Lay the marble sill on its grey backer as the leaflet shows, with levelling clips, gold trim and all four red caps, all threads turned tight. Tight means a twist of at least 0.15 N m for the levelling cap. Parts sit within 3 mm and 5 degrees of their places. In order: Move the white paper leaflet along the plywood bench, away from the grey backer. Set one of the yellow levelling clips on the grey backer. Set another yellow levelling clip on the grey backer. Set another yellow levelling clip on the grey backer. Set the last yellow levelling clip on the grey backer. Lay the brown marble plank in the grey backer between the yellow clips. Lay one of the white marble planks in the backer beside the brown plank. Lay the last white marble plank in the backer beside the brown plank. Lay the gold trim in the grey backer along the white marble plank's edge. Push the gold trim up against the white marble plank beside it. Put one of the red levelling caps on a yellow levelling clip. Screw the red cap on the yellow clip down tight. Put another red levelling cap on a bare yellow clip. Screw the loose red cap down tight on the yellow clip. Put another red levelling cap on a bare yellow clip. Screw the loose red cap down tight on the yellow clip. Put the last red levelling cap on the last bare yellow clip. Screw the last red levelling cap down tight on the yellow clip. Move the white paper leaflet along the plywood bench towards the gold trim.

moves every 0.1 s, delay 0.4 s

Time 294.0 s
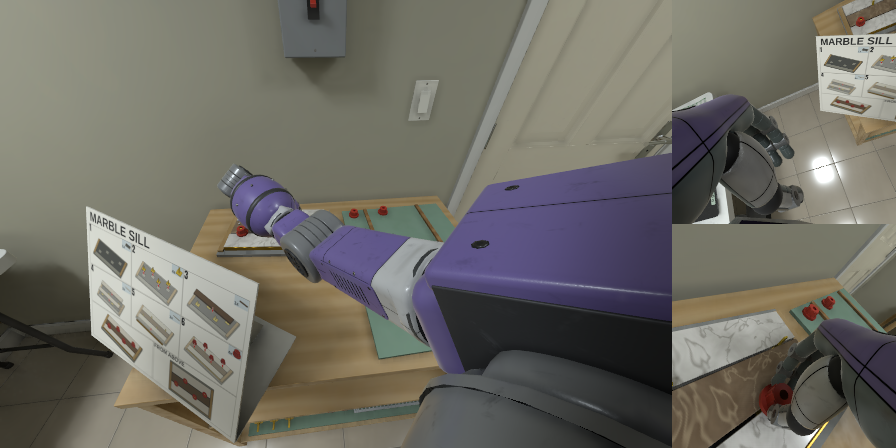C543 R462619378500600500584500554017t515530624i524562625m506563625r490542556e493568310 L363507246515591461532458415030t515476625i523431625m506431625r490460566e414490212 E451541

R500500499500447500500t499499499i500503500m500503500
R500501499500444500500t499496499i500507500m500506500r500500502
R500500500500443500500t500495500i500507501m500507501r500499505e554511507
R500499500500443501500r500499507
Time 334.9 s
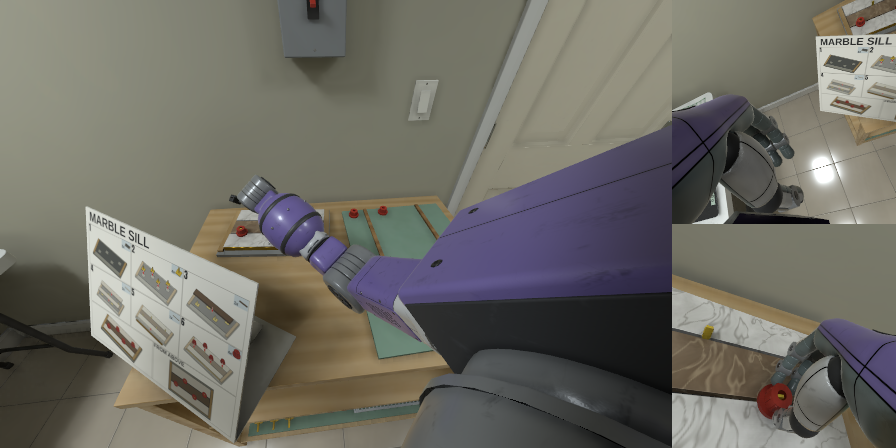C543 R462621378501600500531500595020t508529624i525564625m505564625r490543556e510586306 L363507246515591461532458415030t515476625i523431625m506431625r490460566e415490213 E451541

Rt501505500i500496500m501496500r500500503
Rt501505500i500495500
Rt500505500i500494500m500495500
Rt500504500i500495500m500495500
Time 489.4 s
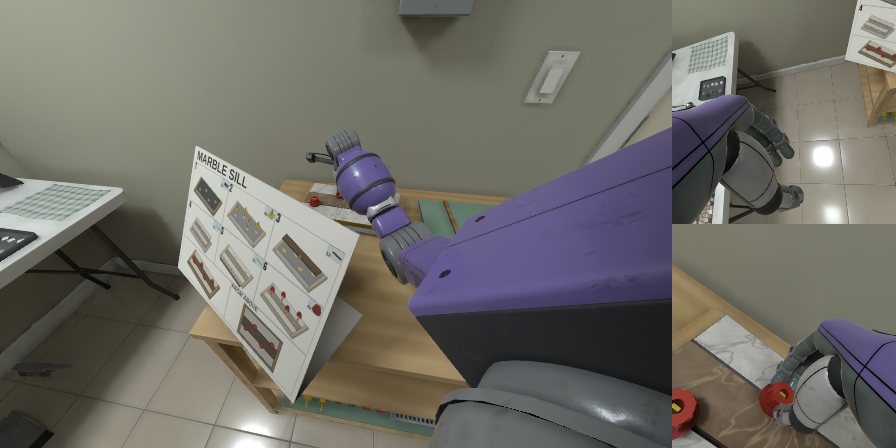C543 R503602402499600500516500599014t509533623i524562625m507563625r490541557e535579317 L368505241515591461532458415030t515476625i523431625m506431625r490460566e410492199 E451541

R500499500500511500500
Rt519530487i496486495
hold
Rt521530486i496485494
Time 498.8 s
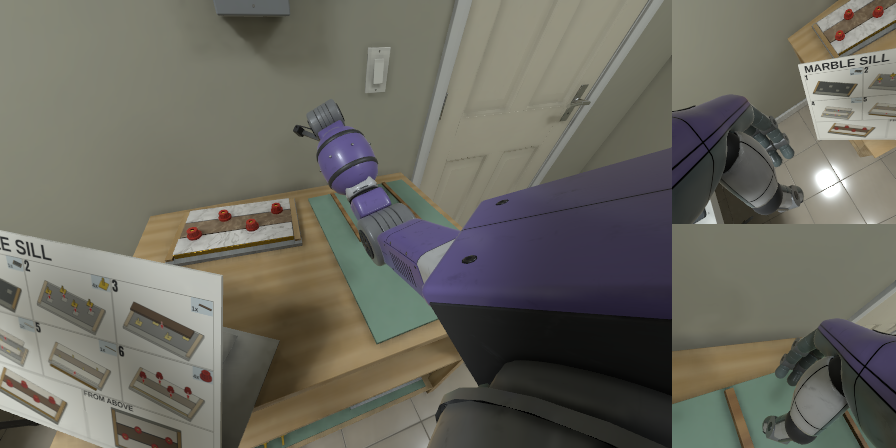C543 R503588402500600500547500588042t515518624i524576626m506576625r490540566e524572320 L368504241515591461532458415030t515476625i523431625m506431625r490460566e411491200 E451541

R500479500500500500500e499474496 L500478499e518471515
R500477500e499472496 L504469497501500502500e516469506
R500478500e500470495 L508461493502500503500e513467494
R500477500e500469495 L512450489504500504500e514463488
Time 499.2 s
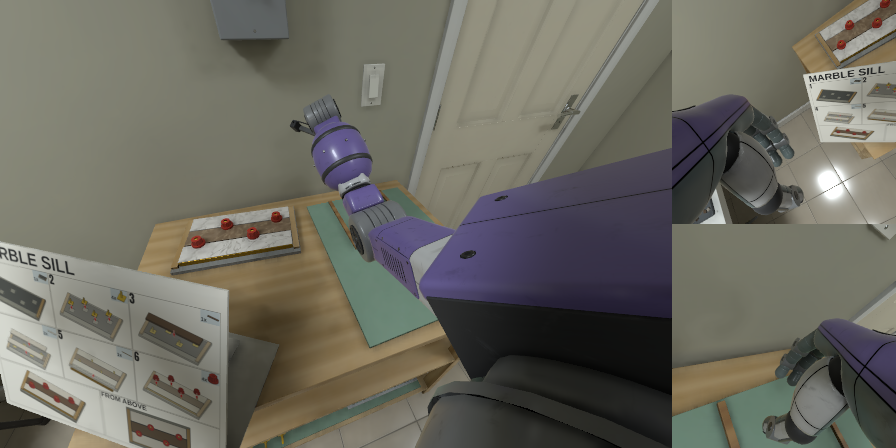C543 R500586405499600501547500588042t515518624i524576626m506576625r490540566e520570321 L366502243514591462532459414030t515476625i523431625m506431625r490460566e413489206 E451541

R500479499500500500500e500469494 L515444485505500505500e517460485
R500479500e500467494 L518441484505500506500e518459482
R501482500e501466493 L520442483505500506500e519461480
R501489499e502465493 L518450483505500506500e516467478
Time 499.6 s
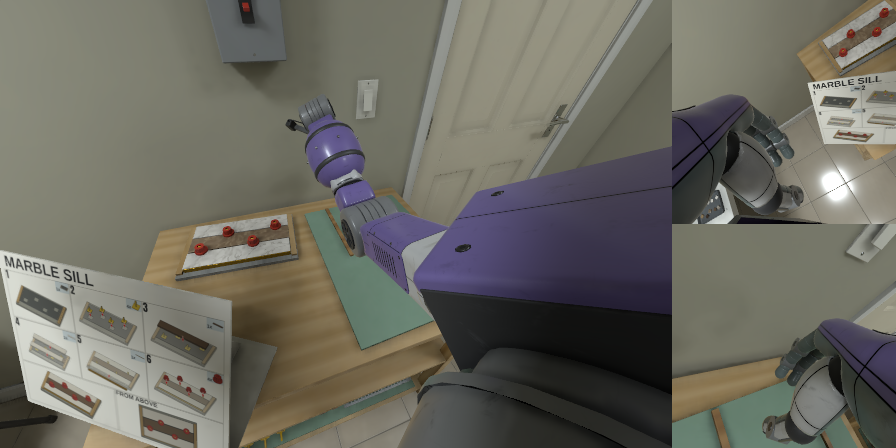C543 R496587408499600501547500588042t515518624i524576626m506576625r490540566e516568323 L365499244512592464534462414030t515476625i523431625m506431625r490460566e417486211 E451541

R500496499499500499500e502470493 L513465487503500504500e511477481
R500504500 L505487495
R499507500499500499500
Le498502498
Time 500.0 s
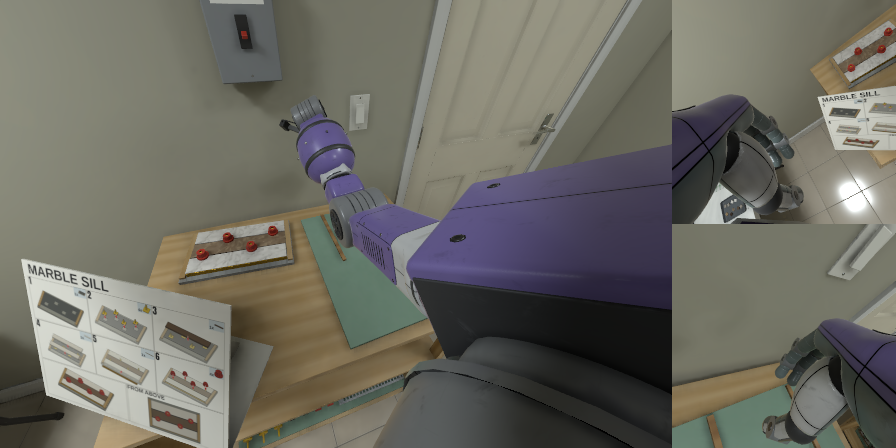C543 R491589412499600501547500588042t515518624i524576626m506576625r490540566e510565325 L367485243503596471536472411030t515476625i523431625m506431625r490460566e419480209 E451541

Le497500494
Le496501494
Le495502494
Le495502494
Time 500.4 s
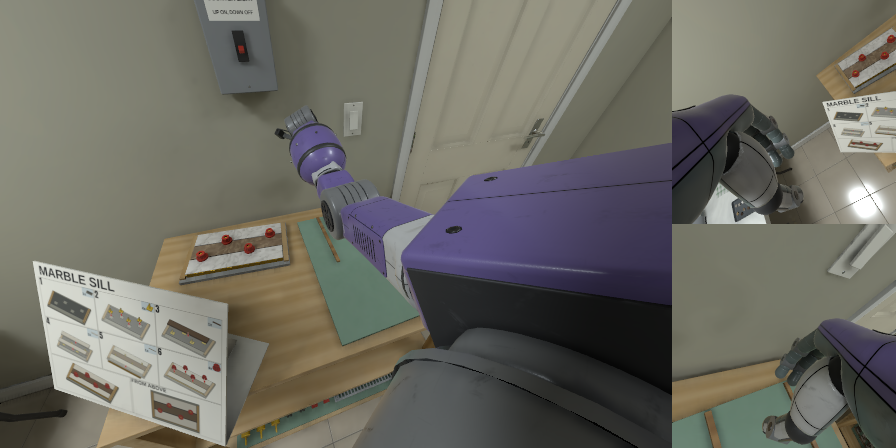C543 R488595415500600499547501588042t515518624i524576626m506576625r490540566e507562326 L366483243500596473537475411030t515476625i523431625m506431625r490460566e419479209 E451541

R500501501 L499500501 E503501
R500500500 L500500500 E519505
E549511
E584519
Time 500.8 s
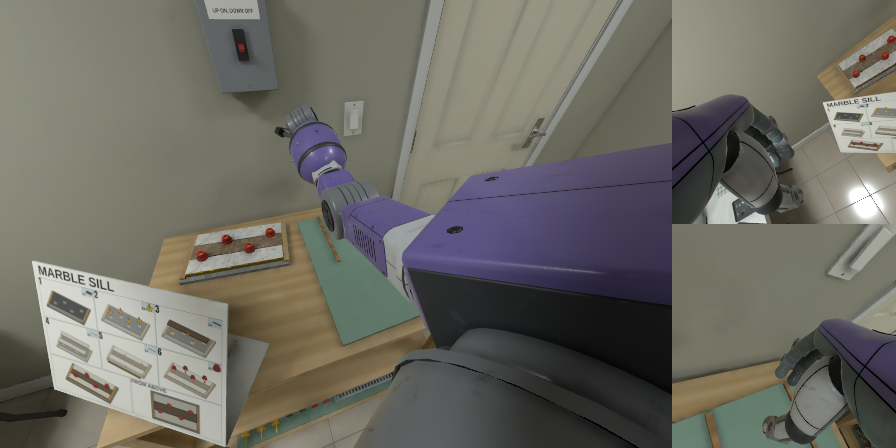C543 R488594415500600499547500588042t515518624i524576626m506576625r490540566e507562326 L366482243500596473537475411030t515476625i523431625m506431625r490460566e420478209 E451541

E613525
E628529
E628529
E612525
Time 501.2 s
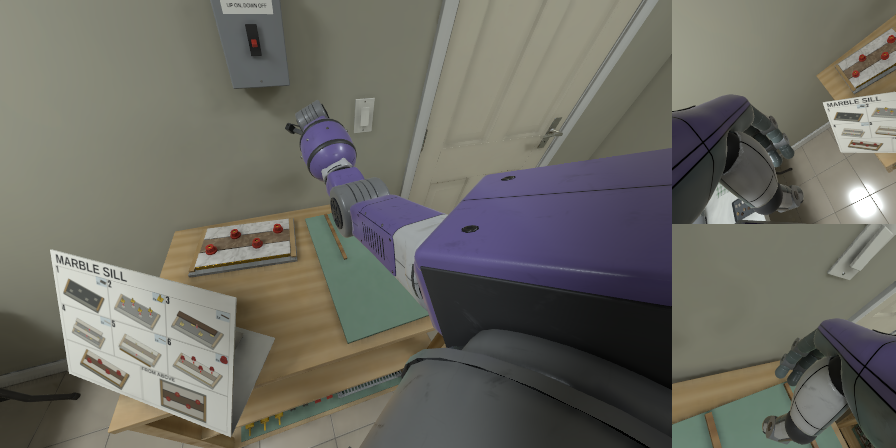C544 R501594416500600499553501585042t515518624i524576626m506576625r490540566e514562326 L368481253498596473531475408030t515476625i523431625m506431625r490460566e419477215 E455542

E582519
hold
hold
hold
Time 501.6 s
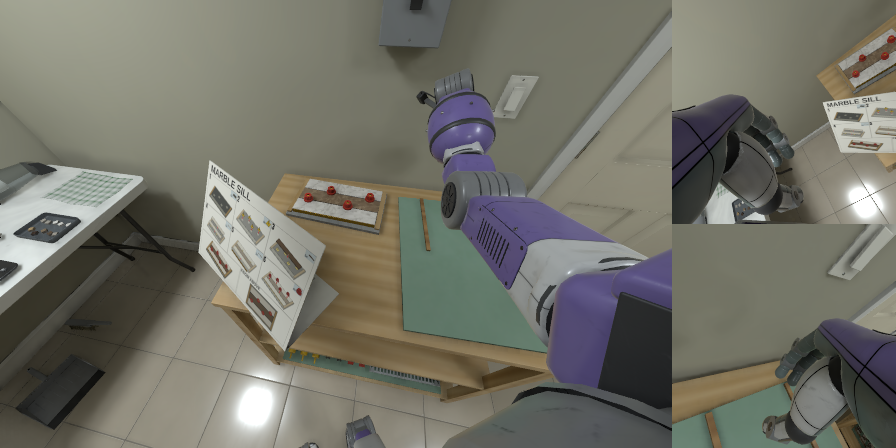C551 R595591394500600500588501548042t515518624i524576626m506576625r490540566e563559308 L399478316485596478482475405030t515476625i523431625m506431625r490460566e426474259 E485549

hold
hold
hold
hold
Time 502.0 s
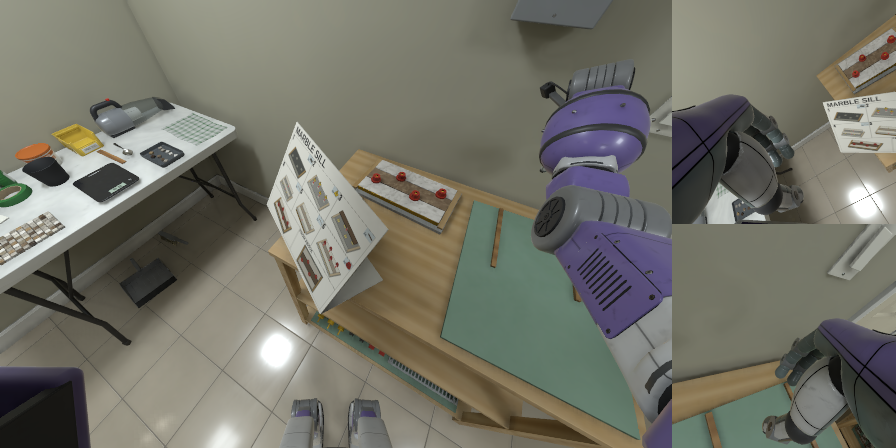C554 R637589363500600500597501523042t515518624i524576626m506576625r490540566e583557290 L428477342480596482457475413030t515476625i523431625m506431625r490460566e438473279 E500552

R492496499500496500500 L505502501501501500500t500505500i500495500m500495500e473510500
R485491497500492500500 L511512502500502500500e458516501
R480489496500490500500 L511520501498503500500e467516502
R477490496499489500500 L514523502497503499500e478516502
R467480495500482500500 L525528502498505499500e478520505
R454473491500475500500 L534539504498507500500e480526509
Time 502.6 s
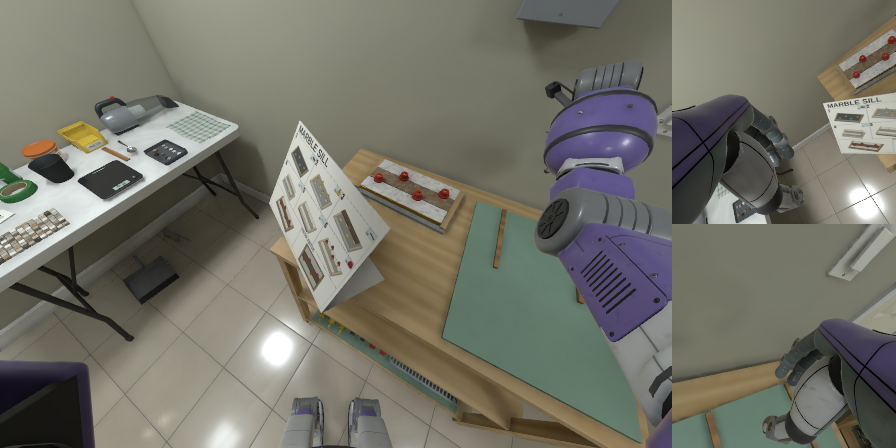C554 R638589362499600500597501523042t515518624i524576626m506576625r490540566e583558289 L430477344479596484456476414031t515476625i523430625m506430625r490460566e434474280 E501553

R445472489500472500500 L537547505497508500500e486528512
R443470490500471500500 L538547505497508499500e492524511
R444469490499471501500 L539547505497508499500e498524513
R446471491499471501500 L538547505497508500500e503523514
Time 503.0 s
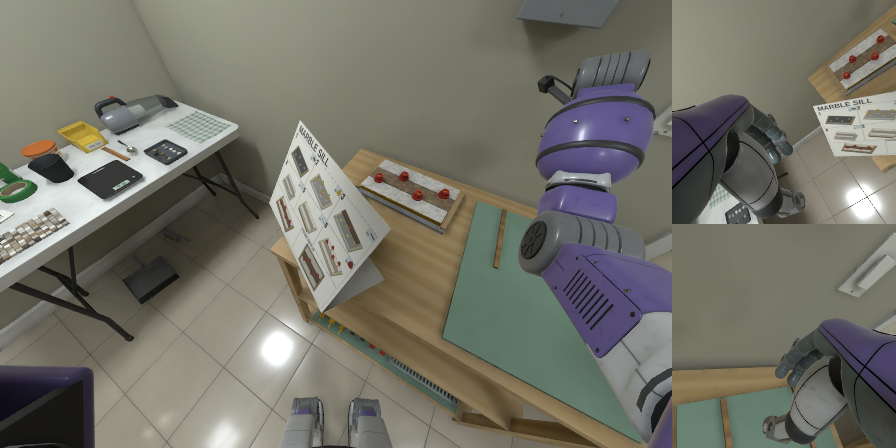C554 R630583360500600500593500538042t515518624i524576626m506576625r490540566e581566285 L436484344478596482452474416039t515480625i523426625m506426625r490460566e422482281 E501553

R453475492499475501500 L533541504497507500500e505519512
R462479494499480501500e500495505 L526532503498506500500
R464479495500481500500e532486496 L524530503498506500500
R459476493500478500500e550476491 L529535504498506500500
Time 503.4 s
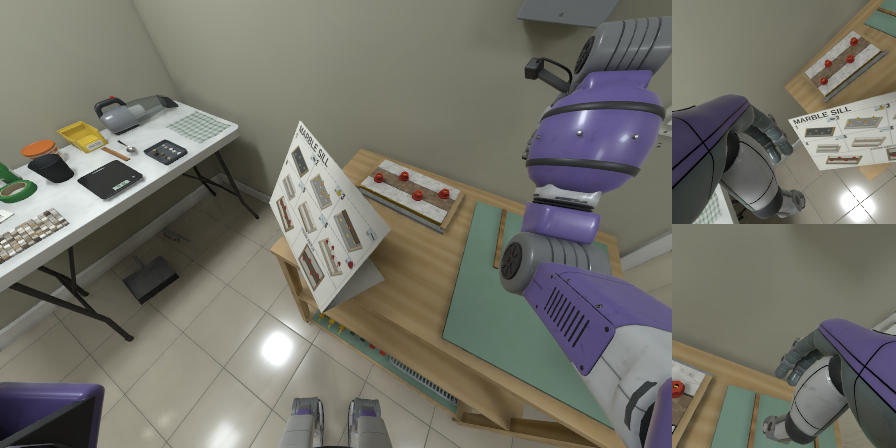C554 R607571355501600501570499572042t515518624i524576626m506576625r490540566e577573283 L452504346476595481443470424039t515481625i523426625m506426625r490460566e419493286 E501553

R453475490499475501500e540470496 L536541504498507501500
R454476490499476502500e521474503 L538548505497508501500
R461479493499480502500e508480507 L538548506497508501500
R478487497499488502500e502488505 L537546506498508501500
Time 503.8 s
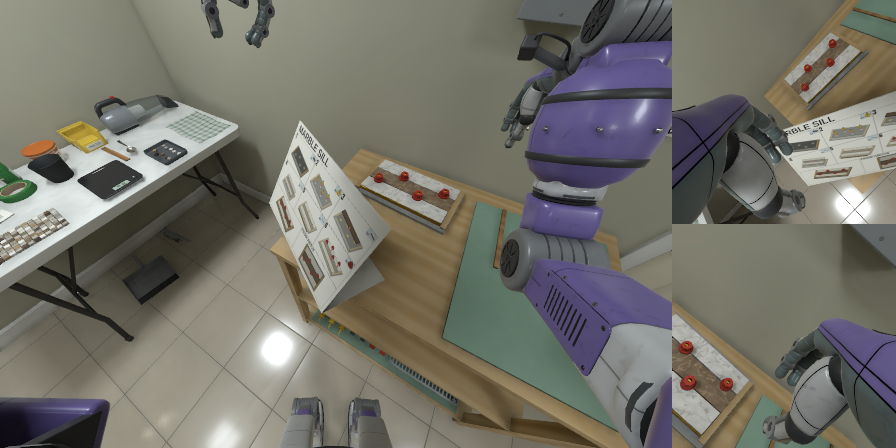C554 R585559351502600501537498593042t515518624i524576626m506576625r490540566e580570283 L466522348473594480435467432039t515481625i523426625m506426625r490460566e421500291 E501553

R493495499e501495502 L538546505498508501500
R500499500 L539546504498508501500
L538546504498508501500
L532540504499507501500
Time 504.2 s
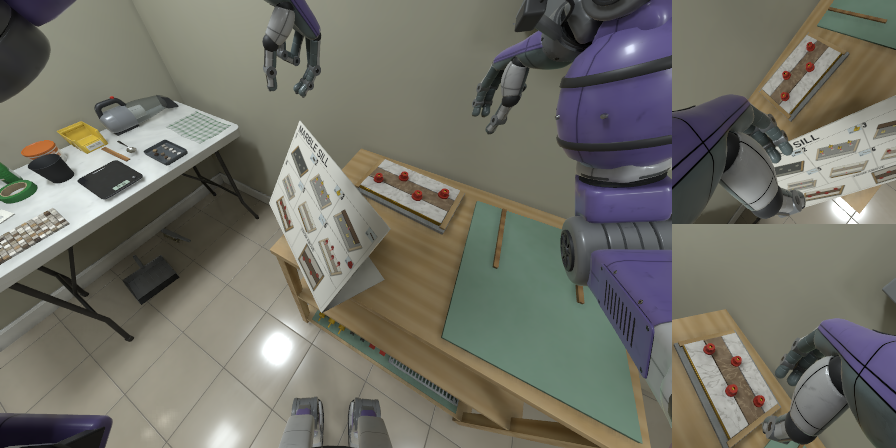C554 R567550347502600500504500600042t515518624i524576626m506576625r490540566e591560284 L482542350469593479428463441039t515481625i523426625m506426625r490460566e430508297 E501553

L524531503499505501500
L514518502499503500500
L506507501
hold
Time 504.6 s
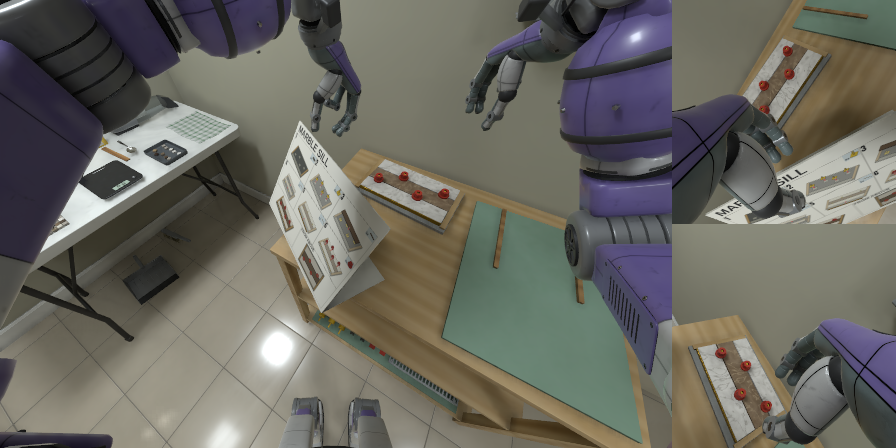C554 R565548346501600500500500600042t515518624i524576626m506576625r490540566e591558284 L498562353465591479422459452039t515481625i523426625m506426625r490460566e443518302 E501553

hold
L494509497
L489519494
L487522494e481508499
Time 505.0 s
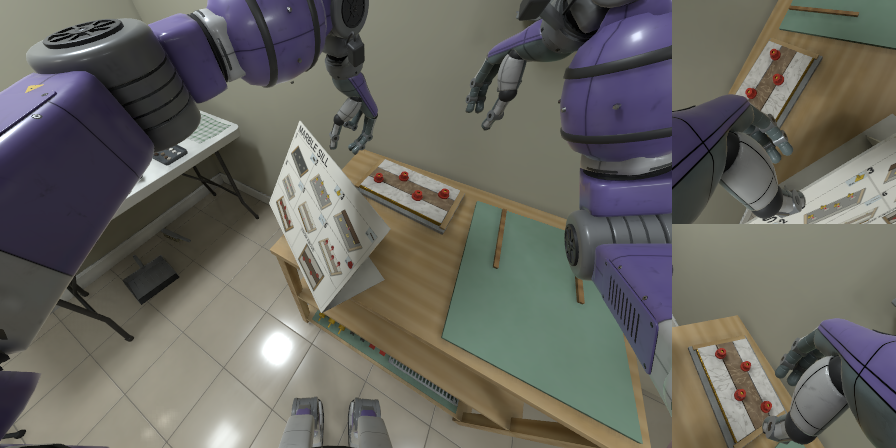C554 R565548346500600500500500600042t515518624i524576626m506576625r490540566e591558284 L505570354463591480420458457039t515481625i523426625m506426625r490460566e451522303 E501553

L489520495
L491518496
R500500500 L493517496
L496509498
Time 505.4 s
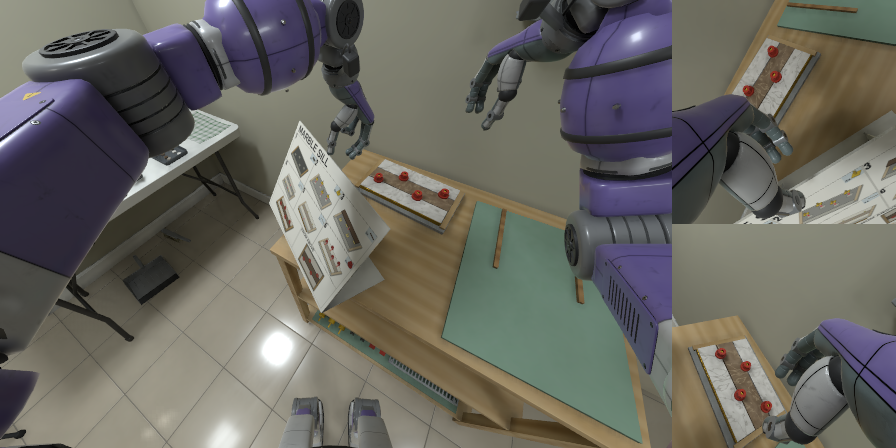C554 R565548346500600500500500600042t515518624i524576626m506576625r490540566e591558284 L503575353463591480420458457039t515481625i523426625m506426625r490460566e447525303 E501553

hold
hold
hold
Lt500493500i500504500m500505500
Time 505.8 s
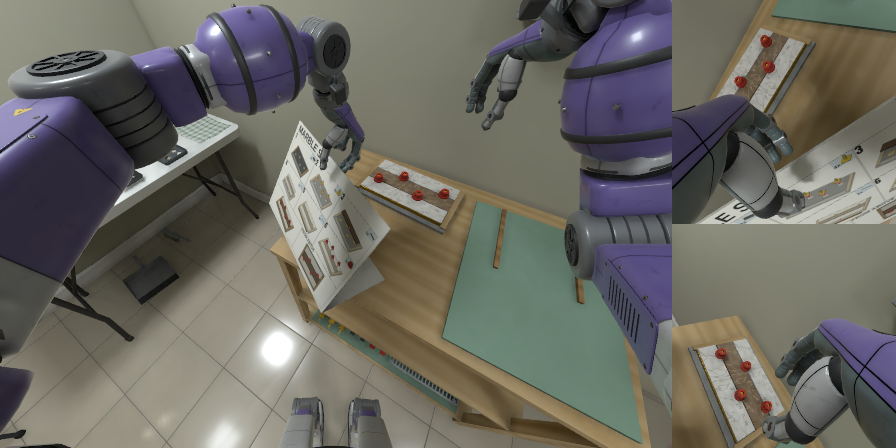C554 R565548346500600500500500600042t515518624i524576626m506576625r490540566e591558284 L499582351463591480420458456039t515481625i523426625m506426625r490460566e442528302 E501553

L500500500
Lt500493500i500504500m500505500
Lt500495500i500504500m500505500
Lt500495500m500505500
Lt500495500i500504500m500505500
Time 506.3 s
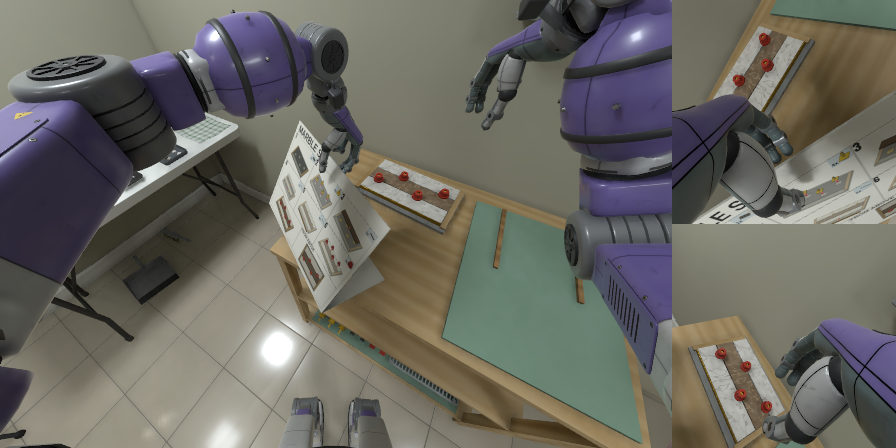C554 R565548346500600500500500600042t515518624i524576626m506576625r490540566e591558284 L499583350463591480420458456037t515479625i523427625m506427625r490460566e441528302 E501553

Lt500495500i500504500m500505500
Lt500495500m500505500
Lt500495500i500504500m500505500
Lt500495500i500504501m500505500
